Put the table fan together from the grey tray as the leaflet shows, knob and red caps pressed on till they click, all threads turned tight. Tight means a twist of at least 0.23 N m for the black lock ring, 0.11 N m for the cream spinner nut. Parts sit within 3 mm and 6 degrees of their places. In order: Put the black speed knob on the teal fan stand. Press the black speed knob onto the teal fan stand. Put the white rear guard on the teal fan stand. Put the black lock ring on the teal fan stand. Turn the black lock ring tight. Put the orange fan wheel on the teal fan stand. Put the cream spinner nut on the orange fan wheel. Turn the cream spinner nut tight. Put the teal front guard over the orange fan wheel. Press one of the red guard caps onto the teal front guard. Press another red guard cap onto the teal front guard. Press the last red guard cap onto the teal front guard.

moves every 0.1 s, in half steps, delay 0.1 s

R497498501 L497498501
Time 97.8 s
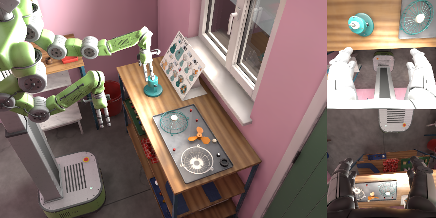C548 R418803516500600500469500595126t518426647i518574647m482574647r482426647e350768493 L472800600500600500531500405126t518574647i518426647m482426647r482574647e397753595

B502498499
B506494497
B512487494
B519481491
B525475488
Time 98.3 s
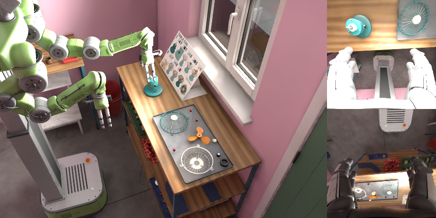C548 R423803512500600500471500596126t518426647i518574647m482574647r482426647e356768489 L478799595500600500529500404126t518574647i518426647m482426647r482574647e404753590

R507504493 B529469486
B534464484
B538460482
B541456480
B543453478
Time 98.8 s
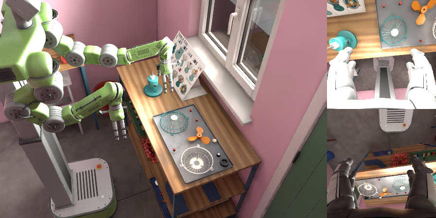C548 R447803491500600500477500597126t518426647i518574647m482574647r482426647e377768473 L507800571500600500523500403126t518574647i518426647m482426647r482574647e432753571

B546451477
B547450477
B547450477
B546451477
B545452478
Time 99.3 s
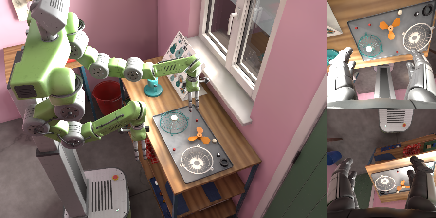C548 R475804461500600500486500599126t518426647i518574647m482574647r482426647e403768450 L543800535500600500514500401126t518574647i518426647m482426647r482574647e467753542

B544453479
B540457480
B537461482
B533466484
B528471486
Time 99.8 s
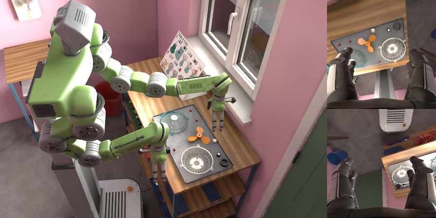C548 R495804436500600500493500600126t518426647i518574647m482574647r482426647e420768432 L567800505500600500508500400126t518574647i518426647m482426647r482574647e490753520

B523476489
B517482492
B511488495
hold
hold
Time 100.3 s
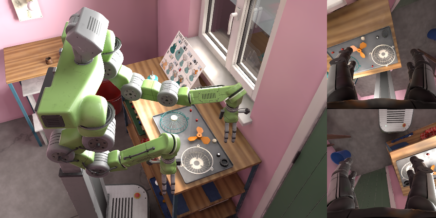C548 R504804423500600500496500600126t518426647i518574647m482574647r482426647e431768420 L579800490500600500504500400126t518574647i518426647m482426647r482574647e503753506

hold
hold
hold
hold
hold
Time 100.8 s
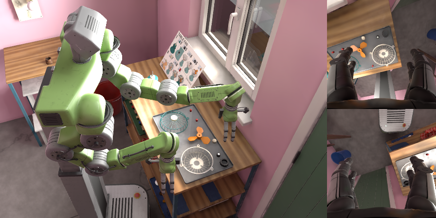C548 R503804424500600500496500600126t518426647i518574647m482574647r482426647e431768420 L578800491500600500504500400126t518574647i518426647m482426647r482574647e504753506

hold
hold
hold
hold
R499504502 L497504501
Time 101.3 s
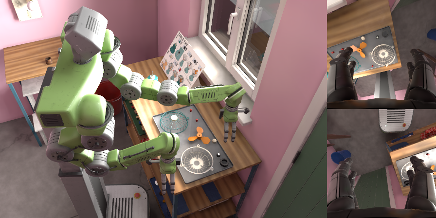C548 R503803424500600500496500600126t518426647i518574647m482574647r482426647e431768420 L578800491500600500504500400126t518574647i518426647m482426647r482574647e504753506

R500518500e503518499 L500516500e503516499
R498532499e503532499 L500532500e503532499
R498542499e502544501 L497542501e500542500
R499550502e503552499 L497548501e500546500
R496548502e503550499 L496548502e500546500
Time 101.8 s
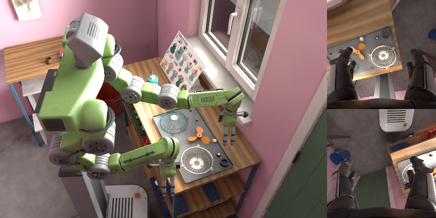C548 R503813424500600500496500600126t518426647i518574647m482574647r482426647e431778420 L578809491500600500504500400126t518574647i518426647m482426647r482574647e503762506

R496542502e502544501 L496542502e502542501
R497538501e503538499 L497538501e502540501
R497540501e503540499 L497540501e503540499
R497542501e503542499 L497540501e502540501
R499540502e503540499 L497538501e502540501
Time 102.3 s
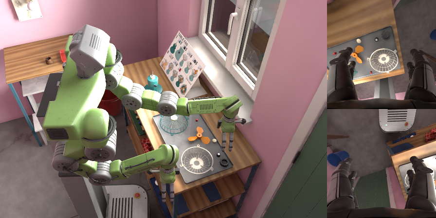C548 R503824424500600500496500600126t518426647i518574647m482574647r482426647e431788420 L578820491500600500504500400126t518574647i518426647m482426647r482574647e503771506

R499538502e503540499 L499538502e503540499
R498536499e503540499 L497538501e503540499
R498530499e503534499 L497530501e503536499
R497520501e503522499 L497518501e504524501
Re503510499 Le503510499
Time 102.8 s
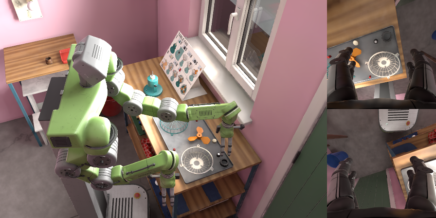C548 R503834424500600500496500600126t518426647i518574647m482574647r482426647e431799420 L578831491500600500504500400126t518574647i518426647m482426647r482574647e504783506

hold
hold
hold
Rt500502500i500499500m500499500r500501500 L497510505500480500500t500498500i500502500m500502500r500498500
Rt500507500i500493500m500493500r500507500 L498522511500456500500t500493500i500507500m500507500r500493500
Rt500512500i500488500m500488500r500512500 L496536517500430500500t500488500i500512500m500512500r500488500
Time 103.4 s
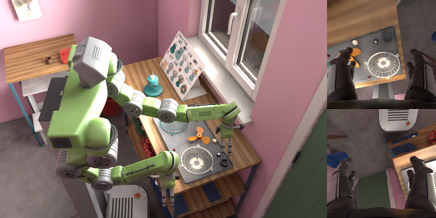C548 R503834424500600500496500600126t518427647i518573647m482573647r482427647e431799420 L578832492500600500515500401126t518573647i518427647m482427647r482573647e504786506

Rt500511500i500489500m500489500r500511500 L494548523500408500500t500489500i500511500m500511500r500489500
Rt500509499i500490499m500490499r500510499 L495556525500398500500t500491500i500511500m500511500r500489500
Rt500506500i500489500m500489500r500511500 L496556524501394498500t500494500i500511500m500511500r500489500
Rt500505500i500489500m500489500r500511500 L494554523501392498500t500495500i500511500m500511500r500489500
Rt500505500i500488500m500488500r500512500 L494554523498394499500t500495500i500511500m500511500r500489500
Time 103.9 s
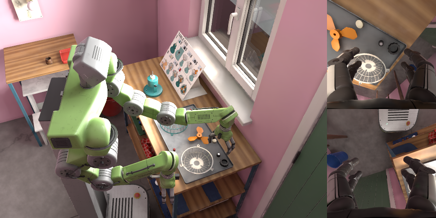C548 R503834424500600500496500600099t518442646i518557647m482557647r482443647e431799420 L577845497499600500581501442099t518558647i518443647m482443647r482557647e502794509

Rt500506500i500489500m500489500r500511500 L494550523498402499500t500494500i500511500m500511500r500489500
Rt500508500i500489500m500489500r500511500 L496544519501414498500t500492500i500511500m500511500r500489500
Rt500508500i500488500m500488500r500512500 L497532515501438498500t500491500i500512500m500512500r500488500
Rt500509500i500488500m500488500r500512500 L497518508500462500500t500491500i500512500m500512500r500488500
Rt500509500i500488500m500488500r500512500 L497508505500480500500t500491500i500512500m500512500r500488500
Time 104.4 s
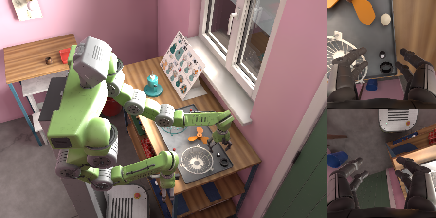C548 R503834424500600500496500600070t518453647i518538647m482538647r482462647e431799420 L577858502500600500597500525069t518547647i518461647m482461647r482539647e500800512

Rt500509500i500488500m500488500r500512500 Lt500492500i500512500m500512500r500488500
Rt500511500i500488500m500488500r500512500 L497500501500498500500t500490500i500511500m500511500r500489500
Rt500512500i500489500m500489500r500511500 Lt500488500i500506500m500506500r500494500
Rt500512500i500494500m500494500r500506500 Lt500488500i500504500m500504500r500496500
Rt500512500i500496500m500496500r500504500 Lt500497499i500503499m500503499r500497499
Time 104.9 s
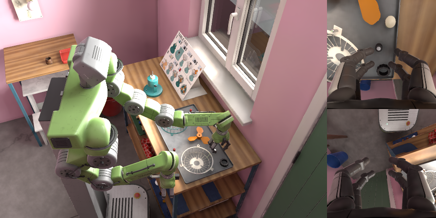C548 R503834424500600500496500600040t518467647i518523647m482523647r482477647e431799420 L577859503500600500595500531042t518533647i518476647m482476647r482524647e500800512

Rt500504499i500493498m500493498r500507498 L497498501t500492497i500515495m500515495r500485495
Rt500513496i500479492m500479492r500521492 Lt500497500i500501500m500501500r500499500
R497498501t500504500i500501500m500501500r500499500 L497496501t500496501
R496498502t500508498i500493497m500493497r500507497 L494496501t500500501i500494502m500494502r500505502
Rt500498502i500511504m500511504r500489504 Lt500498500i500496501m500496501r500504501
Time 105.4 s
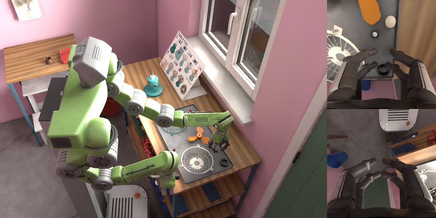C548 R503834424500600500496500600012t518483645i518511644m482511644r482489644e431799420 L576859503500600500595500531028t518524647i518480646m482480646r482520646e500800512

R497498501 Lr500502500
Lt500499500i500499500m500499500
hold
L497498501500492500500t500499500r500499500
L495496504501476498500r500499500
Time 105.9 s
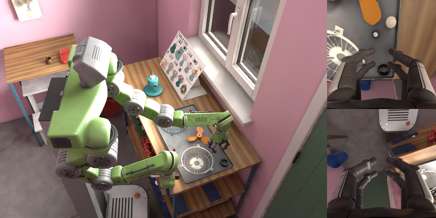C548 R503834424500600500496500600021t518481646i518518647m482518647r482482647e431799420 L576859503500600500595500531029t518523646i518478647m482478647r482522646e499801512

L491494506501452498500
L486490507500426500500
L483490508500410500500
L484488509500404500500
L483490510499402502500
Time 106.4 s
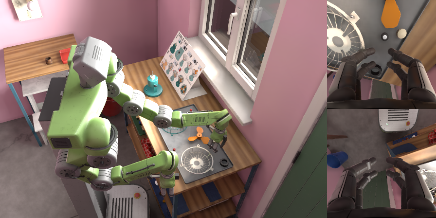C548 R503834424500600500496500600021t518481647i518519647m482519647r482481647e431799420 L573857504501600500558499581028t518522646i518478647m482478647r482522646e496804513

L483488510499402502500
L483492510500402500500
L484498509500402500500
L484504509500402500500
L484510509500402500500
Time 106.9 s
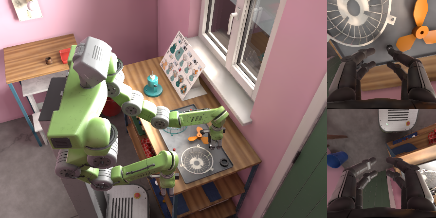C548 R503834424500600500496500600021t518481647i518519647m482519647r482481647e431799420 L569855507500600500469500595028t518522646i518478647m482478647r482522646e493808514

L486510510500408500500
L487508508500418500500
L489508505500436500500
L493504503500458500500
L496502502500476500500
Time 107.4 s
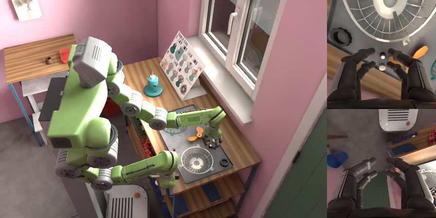C548 R503834424500600500496500600021t518481647i518519647m482519647r482481647e431799420 L567858509500600501415500552028t518522646i518478647m482478647r482522646e491810515

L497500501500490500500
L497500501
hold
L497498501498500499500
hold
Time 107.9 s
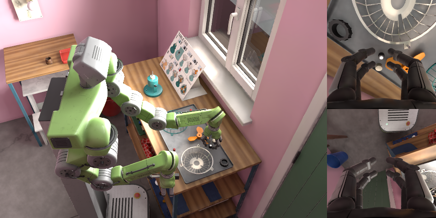C548 R503834424500600500496500600021t518481647i518519647m482519647r482481647e431799420 L566858509500600500409500542028t518522646i518478647m482478647r482522646e491811515

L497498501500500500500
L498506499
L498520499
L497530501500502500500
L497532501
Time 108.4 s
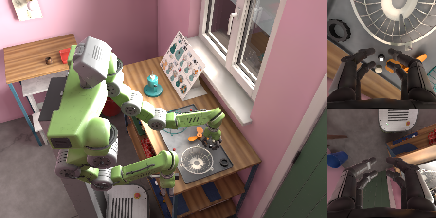C548 R503834424500600500496500600021t518481647i518519647m482519647r482481647e431799420 L566862509500600500409500542028t518522646i518478647m482478647r482522646e490811515

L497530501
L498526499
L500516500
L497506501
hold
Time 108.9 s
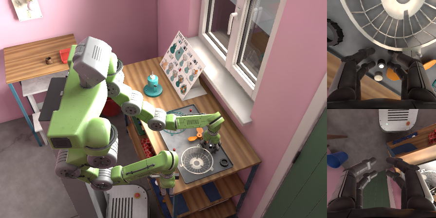C548 R503834424500600500496500600021t518481647i518519647m482519647r482481647e431799420 L566868509500600500410500543028t518522646i518478647m482478647r482522646e490812515

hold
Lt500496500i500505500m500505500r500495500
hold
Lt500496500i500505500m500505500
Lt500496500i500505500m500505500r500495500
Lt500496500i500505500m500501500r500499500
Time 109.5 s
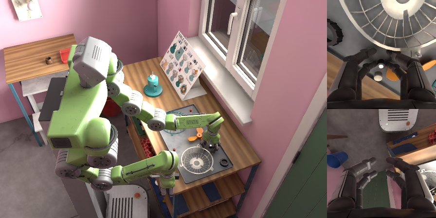C548 R503834424500600500496500600021t518481647i518519647m482519647r482481647e431799420 L566868509500600500410500543019t518517646i518482647m482482647r482518647e489812515

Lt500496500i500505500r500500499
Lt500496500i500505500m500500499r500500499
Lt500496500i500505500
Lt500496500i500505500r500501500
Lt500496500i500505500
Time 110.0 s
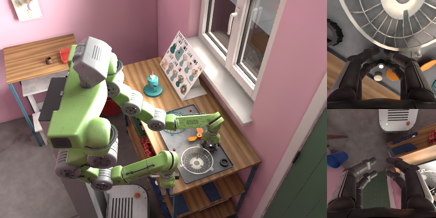C548 R503834424500600500496500600021t518481647i518519647m482519647r482481647e431799420 L566868509500600500410500543005t518511646i518490647m482482646r482518646e489812515

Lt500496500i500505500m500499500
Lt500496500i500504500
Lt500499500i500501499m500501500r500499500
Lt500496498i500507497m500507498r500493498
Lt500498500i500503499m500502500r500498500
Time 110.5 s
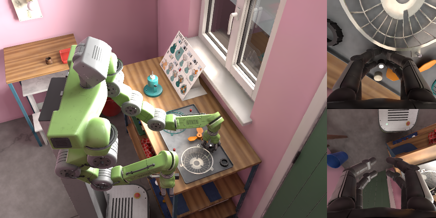C548 R503834424500600500496500600021t518481647i518519647m482519647r482481647e431799420 L566868509500600500410500543000t518507647i518493647m482482646r482519646e489812515

Lt500499500i500501500m500500501r500499500
Lt500497499i500505498m500504499r500496499
hold
Lt500496498i500507497m500506498r500495498
hold
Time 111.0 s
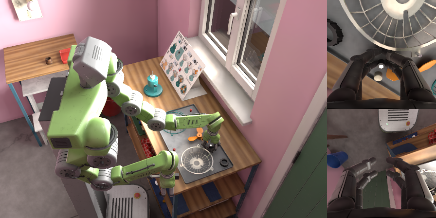C548 R503834424500600500496500600021t518481647i518519647m482519647r482481647e431799420 L566868509500600500410500543000t518507647i518494647m482483646r482517646e489812515

Lr500495499
hold
Li500506498
hold
Li500505498
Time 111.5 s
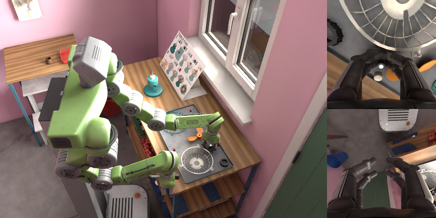C548 R503834424500600500496500600021t518481647i518519647m482519647r482481647e431799420 L566868509500600500410500543000t518506646i518494647m482483646r482517646e489812515

hold
hold
Lt500497499
hold
hold
Lt500497498
hold
hold
Li500504498
Lt500497499
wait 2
L500478500
L498458503
L485448514500502500500t500498499
L469450532500504500500
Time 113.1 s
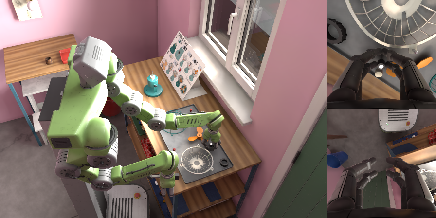C548 R503834424500600500496500600021t518481647i518519647m482519647r482481647e431799420 L566864509500600500410500543000t518507646i518494647m482483646r482517646e490812515

L447460560500508500500
L425470585501512503500
L415476597501514503500
L412476600501514503500
L414476598501514503500
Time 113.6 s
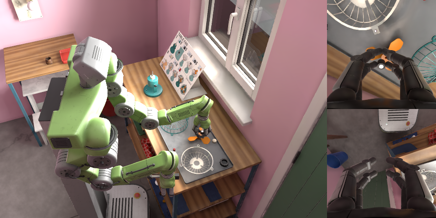C548 R503834424500600500496500600021t518481647i518519647m482519647r482481647e431799420 L548853529501600500414501552000t518507646i518494646m482483646r482517646e474818524

L412476597501514503500
L412476597502514504500
L414476598502514504500
L414474598501516503500
L412474597502516501500
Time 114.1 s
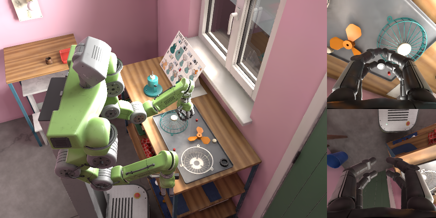C548 R503834424500600500496500600021t518481647i518519647m482519647r482481647e431799420 L528847553501600500421501561000t518507646i518494646m482483646r482517646e460812529

L411476599503514502500
L411476599502514504500i500503498
L412474597501514503500
L412474597502514501500
L412474597502514501500
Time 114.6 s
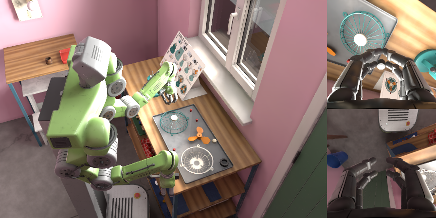C548 R503834424500600500496500600021t518481647i518519647m482519647r482481647e431799420 L502839583501600499431501573000t518507646i518494646m482483646r482517646e449803534

L412474597501514503500
L412474597501514503500
L411474599503514502500
L411476599503514502500
L413482596502516501500
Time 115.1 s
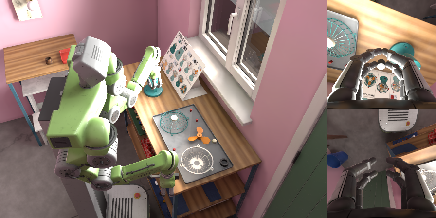C548 R503834424500600500496500600021t518481647i518519647m482519647r482481647e431799420 L481833607501600499441501580000t518507646i518494646m482483646r482517646e447796543

Re500502500 L425518582502518501500e487486547
L440560563503518502500e486514531
L466584535504514501500e491536513
L488586511503512499500
L497564501503508499500
